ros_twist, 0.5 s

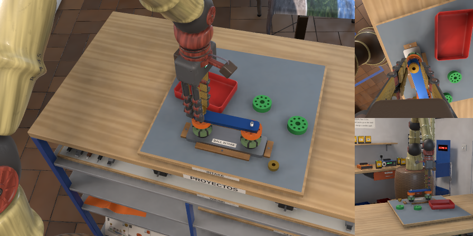R 562 -10 132, 0 0 -100, 99 -12 0, 33. Camera 9 -295 868, 53 34 -78, 44 -90 -9

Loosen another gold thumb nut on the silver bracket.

twist: {linear: {x: 0.000, y: 0.000, z: 0.000}, angular: {x: 0.01, y: 0.01, z: -2.24}}
gripper: {position: 0.033}
